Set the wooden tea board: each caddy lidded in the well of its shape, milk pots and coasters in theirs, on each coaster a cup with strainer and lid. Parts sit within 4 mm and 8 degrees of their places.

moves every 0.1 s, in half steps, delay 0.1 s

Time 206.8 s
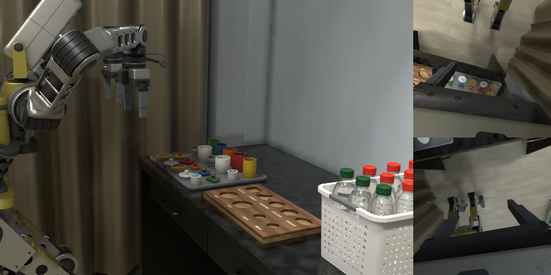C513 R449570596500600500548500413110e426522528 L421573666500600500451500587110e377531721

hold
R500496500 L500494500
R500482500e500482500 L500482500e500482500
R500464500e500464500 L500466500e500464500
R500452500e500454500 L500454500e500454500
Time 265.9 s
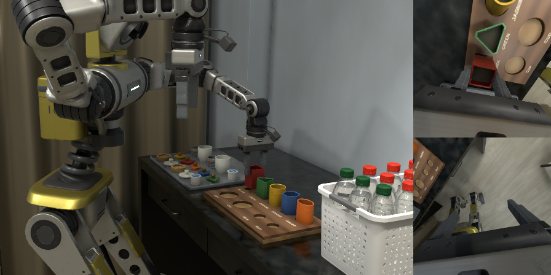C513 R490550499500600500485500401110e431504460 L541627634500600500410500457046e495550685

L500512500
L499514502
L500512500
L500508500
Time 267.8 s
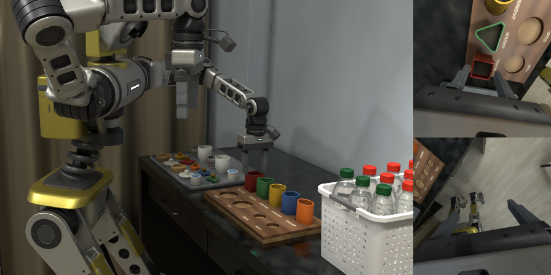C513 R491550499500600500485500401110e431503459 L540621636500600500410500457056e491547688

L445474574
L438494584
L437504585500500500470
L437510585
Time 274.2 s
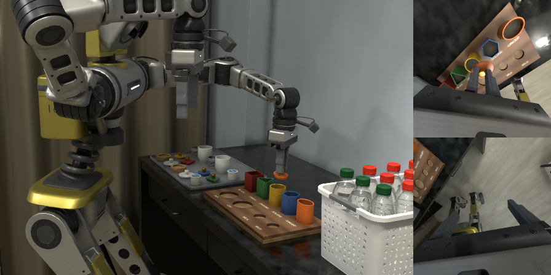C513 R491550499500600500485500401110e431502459 L561611587499600500452500412015e517545647

L554502410500486497500
L547516423498486499500
L538530441498486499500
L524536466501488498500
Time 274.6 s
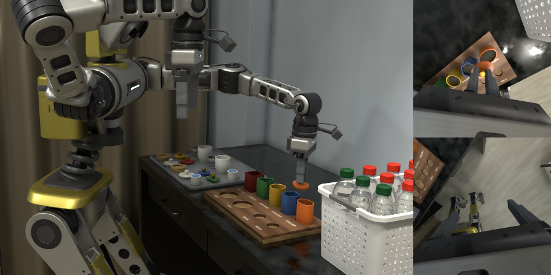C513 R491550499500600500485500401110e431502459 L569614573499600499461499408015e520549624

L513534487501492498500
L506520499
hold
L500500500500498500500
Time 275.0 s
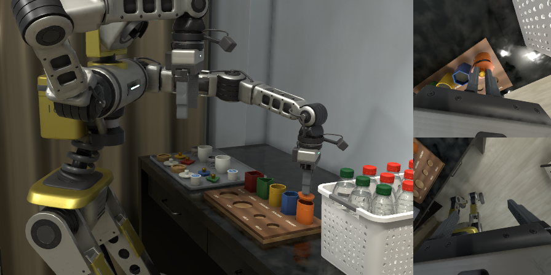C513 R491550499500600500485500401110e431502459 L571618571500600500464500407015e519552620

hold
L500502500500500500500
hold
hold
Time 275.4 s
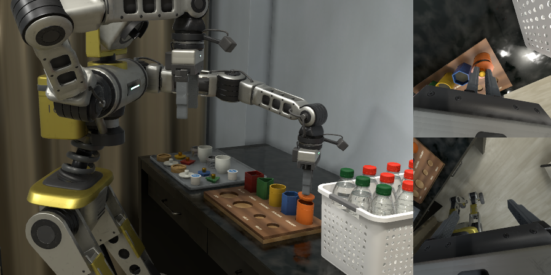C513 R491550499500600500485500401110e431502459 L571618571500600500465500406015e519552619

hold
L499504502500496500500
L498510503500494500500
L499514502500496500500
L500514500
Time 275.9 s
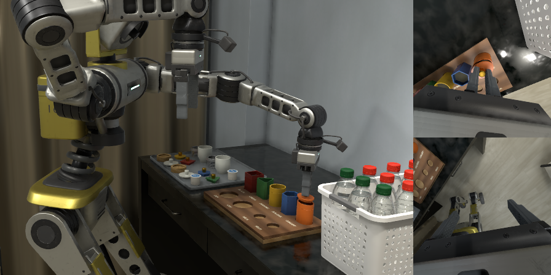C513 R491550499500600500485500401110e431502459 L571620571500600500468500405015e519553620

L500512500
L500512500
L500510500
L500508500
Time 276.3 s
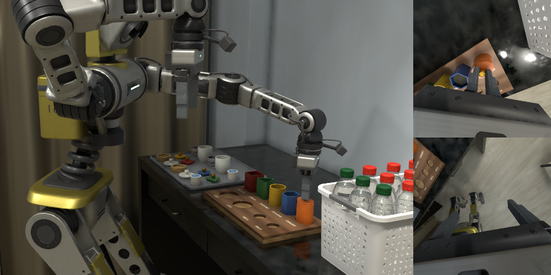C513 R491550499500600500485500401110e431502459 L571623571500600500468500405015e519554619

hold
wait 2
L500496500
L500486500
L502476501
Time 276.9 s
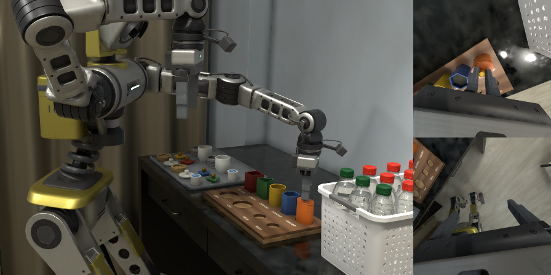C513 R491550499500600500485500401110e431502459 L571622571500600500468500405015e519554619

L500476500
L500484500
hold
hold
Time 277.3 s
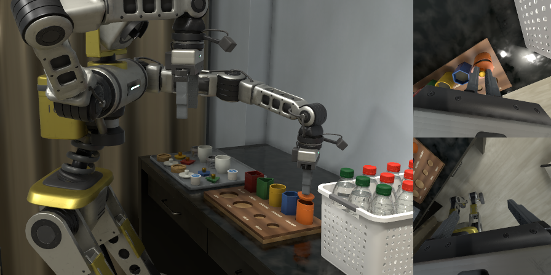C513 R491550499500600500485500401110e431502459 L571618571500600500468500405015e519552620

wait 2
L498506499500498500500
L498512499500496500500
L501514498
L501512498
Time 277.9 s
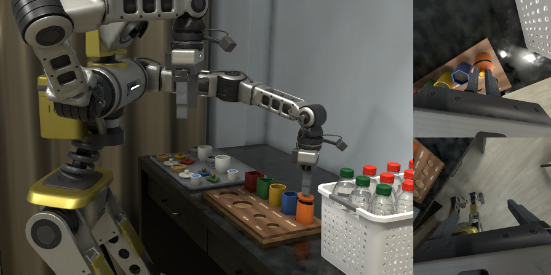C513 R491550499500600500485500401110e431502459 L571620571500600500469500405015e519553620

L500512500
L500512500
L500510500
L500506500
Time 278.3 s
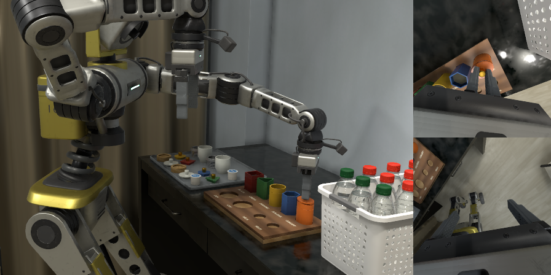C513 R491550499500600500485500401110e431502459 L571623571500600500469500405015e519554619

hold
hold
L500502500
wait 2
L499502502500500500511
hold
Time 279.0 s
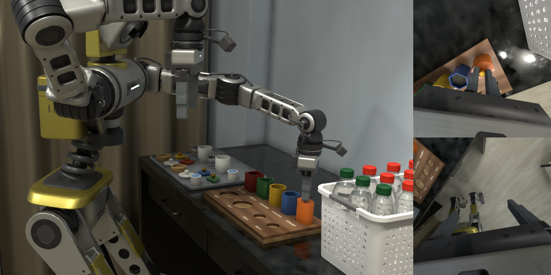C513 R490550499500600500485500401110e431502459 L571623571500600500469500405022e519554619

hold
hold
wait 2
L500480500
L499460504
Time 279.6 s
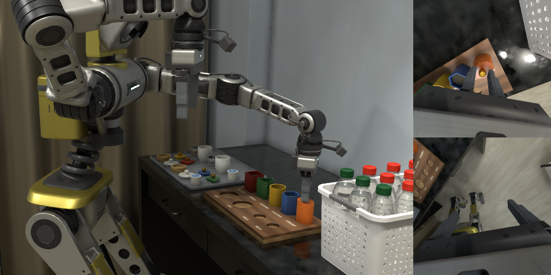C513 R491550499500600500485500401110e431502459 L571620571500600500469500405026e519554620

L487450523
L473452542
L459468567
L449488582e490474611
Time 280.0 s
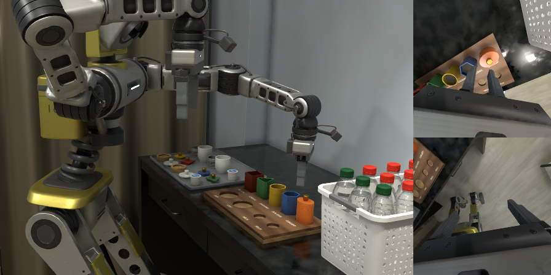C513 R491550499500600500485500401110e431502459 L565612580500600500469500405026e520547635

L443502590
L443510590
L443514590
L443514590
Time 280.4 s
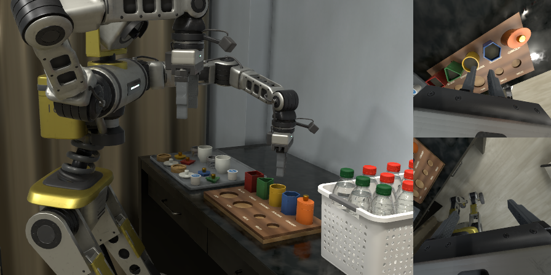C513 R491550499500600500485500401110e431502459 L553614599500600500469500405026e514544658

L443514590
L443516590
L443516590
L443514590
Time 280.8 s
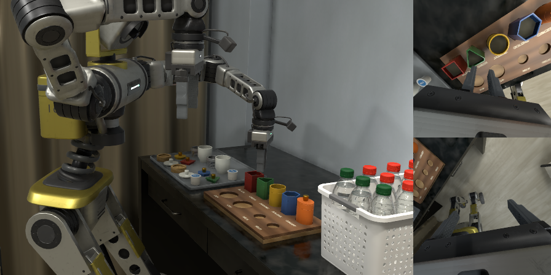C513 R491550499500600500485500401110e431502459 L541617618500600500469500405026e502545677

L443514590
L444514588
L444514588
L444514588
